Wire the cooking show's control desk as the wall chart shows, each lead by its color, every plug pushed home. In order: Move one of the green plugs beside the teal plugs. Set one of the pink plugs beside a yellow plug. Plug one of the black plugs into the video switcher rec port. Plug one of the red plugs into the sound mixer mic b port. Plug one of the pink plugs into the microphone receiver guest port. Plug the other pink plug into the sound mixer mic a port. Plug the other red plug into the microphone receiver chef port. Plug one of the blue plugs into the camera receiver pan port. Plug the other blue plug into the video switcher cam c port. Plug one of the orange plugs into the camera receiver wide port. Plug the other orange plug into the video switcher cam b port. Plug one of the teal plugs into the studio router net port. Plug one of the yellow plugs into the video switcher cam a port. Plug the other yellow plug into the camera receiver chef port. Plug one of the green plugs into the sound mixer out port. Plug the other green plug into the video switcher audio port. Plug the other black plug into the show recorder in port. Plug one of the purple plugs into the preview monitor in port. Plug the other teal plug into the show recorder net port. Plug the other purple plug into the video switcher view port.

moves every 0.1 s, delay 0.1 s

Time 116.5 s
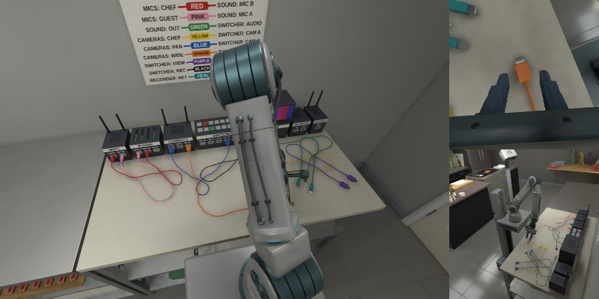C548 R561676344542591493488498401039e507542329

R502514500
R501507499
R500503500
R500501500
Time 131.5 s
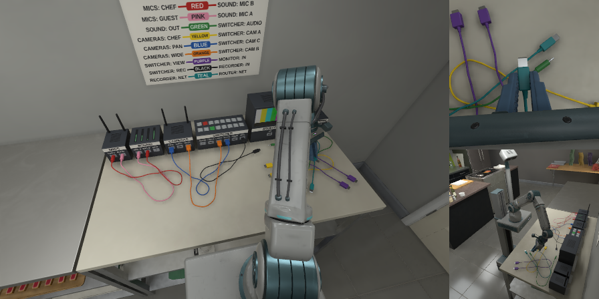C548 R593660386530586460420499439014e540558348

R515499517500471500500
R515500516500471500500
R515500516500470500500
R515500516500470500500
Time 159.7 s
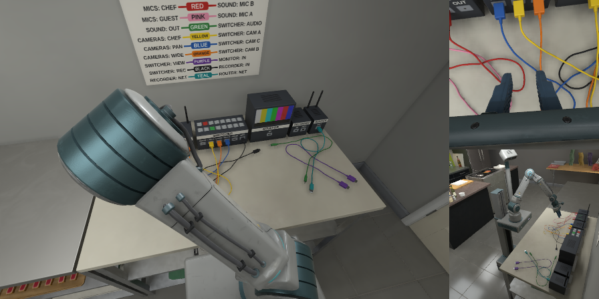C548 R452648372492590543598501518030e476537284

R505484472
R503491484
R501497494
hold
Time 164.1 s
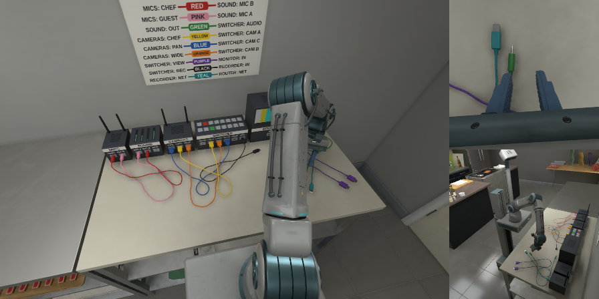C548 R585668381488592462403498526030e540565352

R511502493498509499500e512502499
R508501495499506499500e508501499
hold
R501500499
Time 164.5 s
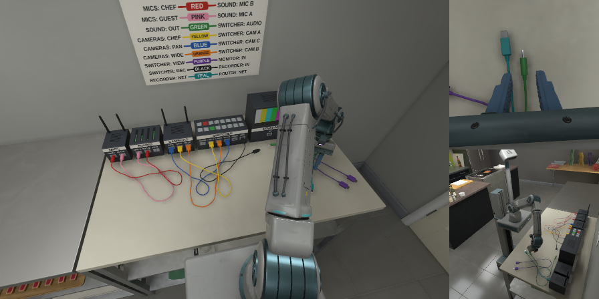C548 R590669379484591461407500537030e545566352

hold
hold
R499507498500500500495
R497514495
R496522492
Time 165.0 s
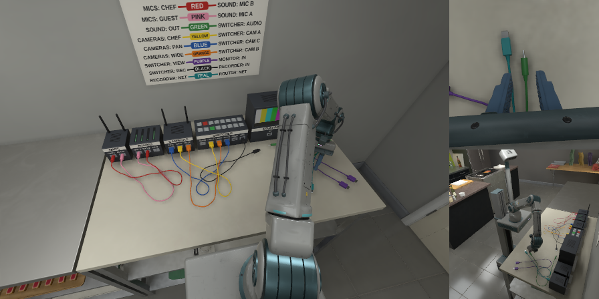C548 R590670378484591461407500537030e546567353

R496526491
R498524493
R499519496
R499512498
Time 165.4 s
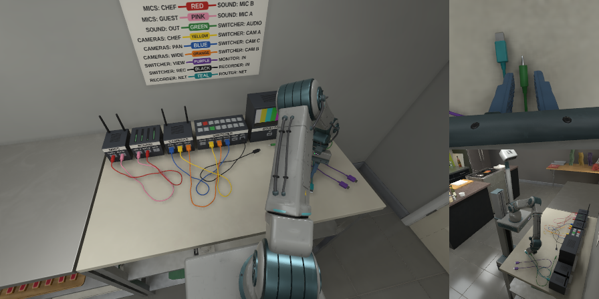C548 R588680375484591461407500537025e546570355

R500505499
R500502500
hold
hold
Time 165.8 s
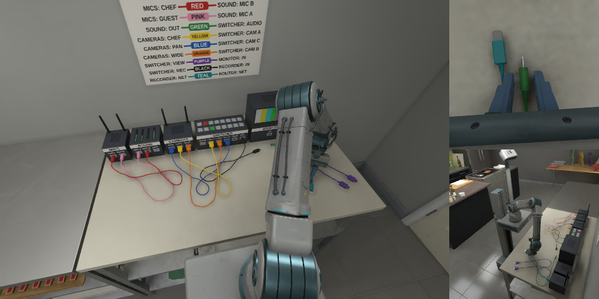C548 R588683375484591461407500537025e546572356

R500500500500500500475
hold
hold
R500500500
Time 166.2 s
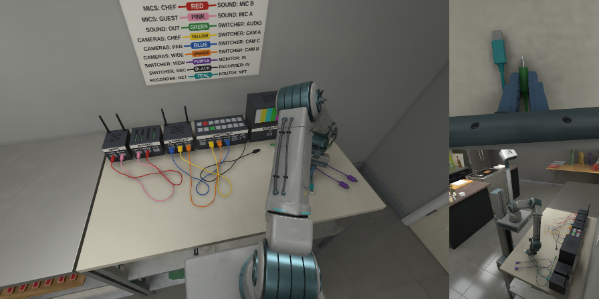C548 R588683375484591461407500537010e546572356

R500497500
R500491500
R500483500
R500476500
R500475500
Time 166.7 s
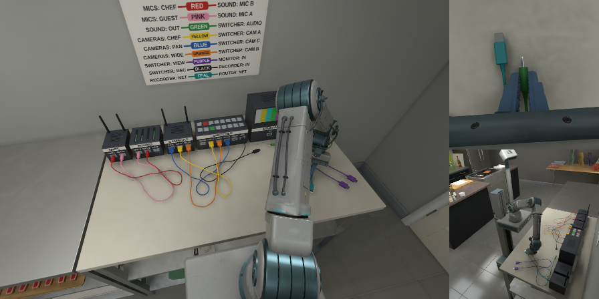C548 R588679375484591461407500537010e546570354

R500480500
R500488500
R500495500
hold
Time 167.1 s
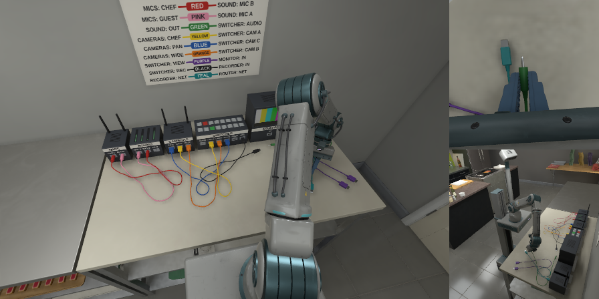C548 R588671375484591461407500537010e544565352

hold
R491499497500498500500
R480499494500494500500
R467498490500489500500
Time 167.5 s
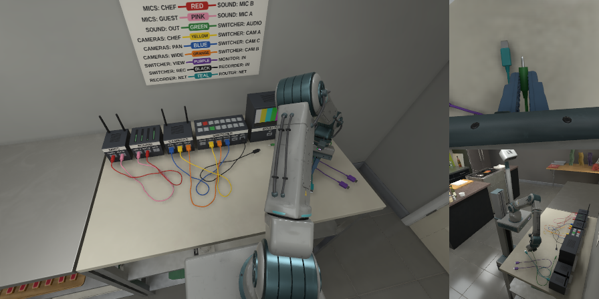C548 R587671374485591461407500536010e543564351

R457497487500486500500
R450496485499484500500e466476484
R446496483499483500500
R445496484500482500500
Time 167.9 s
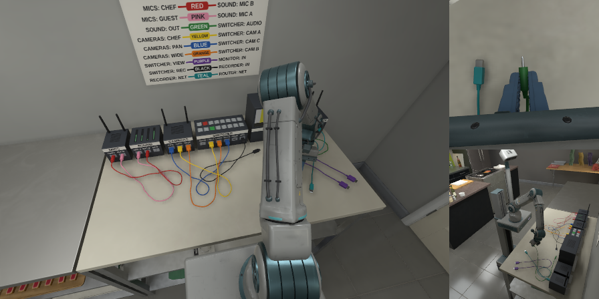C548 R569670369493591459401500517010e531556346

R444496484500482500500
R443497485499483500500
R444497485499483500500
R444498485500483501500
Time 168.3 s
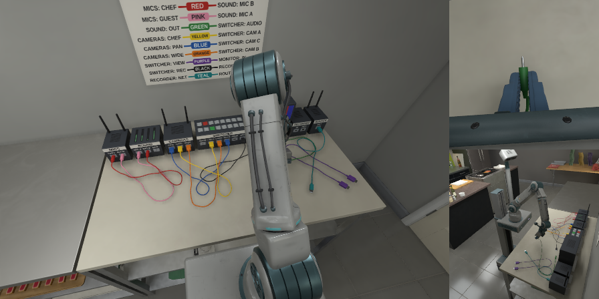C548 R545668361505591458400501490010e515547337

R444498485500483501500
R444497486500484500500
R443497486500484500500e476493478
R443498486500484500500
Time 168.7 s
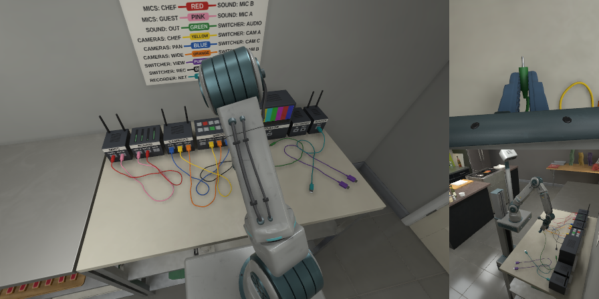C548 R521667354515591461406500465010e501543327

R445498486499484500500
R449498487499485501500
R455498489500486501500e475501481
R467498492500490500500e479502483
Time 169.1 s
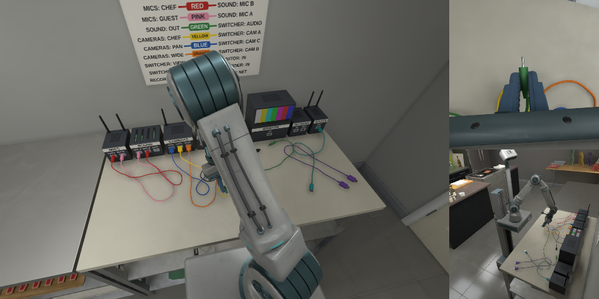C548 R497666348524590465417500444010e491541318

R478499494500494500500e487502490
R490500497
R497500500500499501500
hold
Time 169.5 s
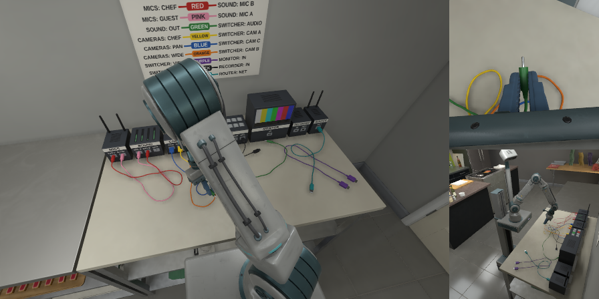C548 R487666345528591468424500435010e485542313

hold
R491500497500497500500
R480499492500493500500
R466499487500489499500e479504481
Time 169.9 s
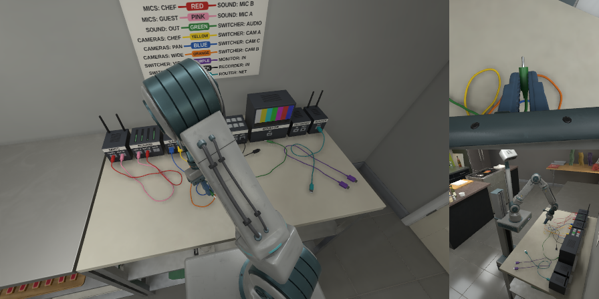C548 R485666344528591468425499434010e484542313

R456499484500486500500e474506477
R448500481500483500500e476507477
R444499480500482500500e479508480
R443499479500481500500
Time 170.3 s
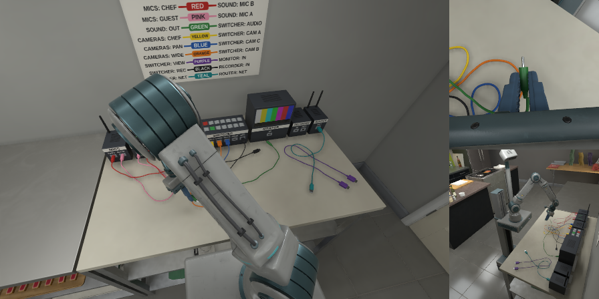C548 R467665338534591475440500420010e475544304

R442499479500481501500
R443500479500482501500
R443500479500481500500
R442499481500478500500
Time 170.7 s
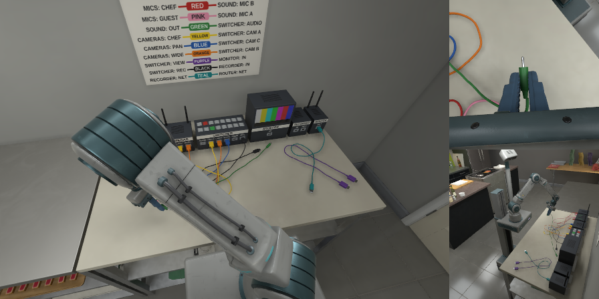C548 R442665328539591485465500406010e465549296

R443499484500476500500
R450498491500474500500
R459498498500471501500
R471497506500470501500
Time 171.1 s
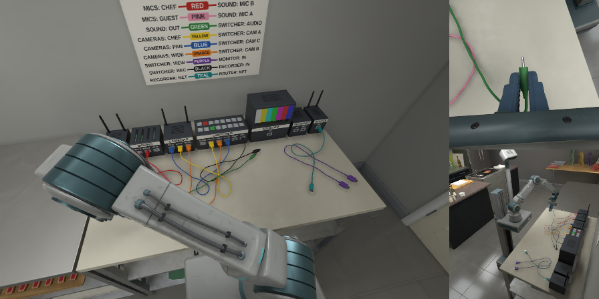C548 R416664321543590503506500400010e454560288

R482497514500471500500
R493497521500471500500
R501497526500470500500
R508496530500470500500
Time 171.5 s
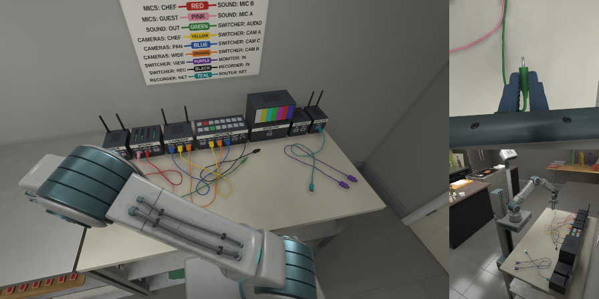C548 R409663326538591518544500410010e454560288

R511496534500471500500
R513496537500471500500
R513497538499471500500
R514498541499470500500
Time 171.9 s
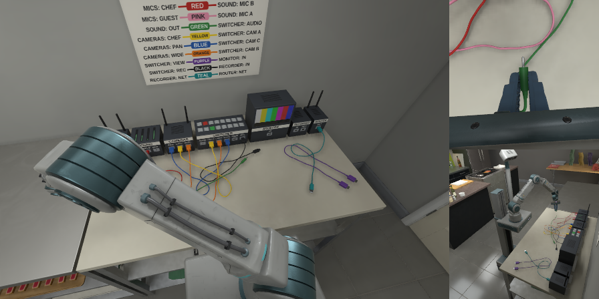C548 R413662341526591533579500438010e460554291

R514500545500470500500
R514502551500471501500
R513504556500472501500e520498537
R511509559500475500500
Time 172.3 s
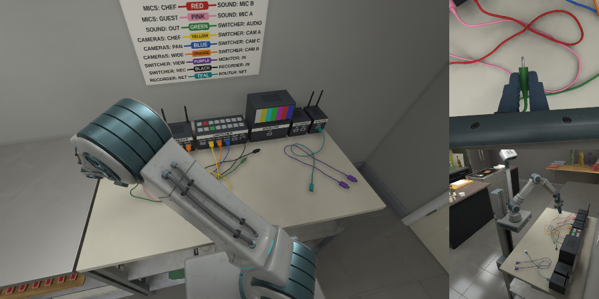C548 R418662361509591541598500479011e467549301

R507514559500478500500
R500519553500483500500
R496521546500488500500
R495518533500492500500
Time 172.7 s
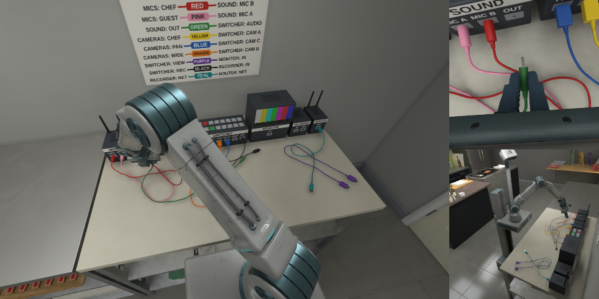C548 R421667385496591541599500511011e473555319

R496512521500495501500
R498506510
hold
hold
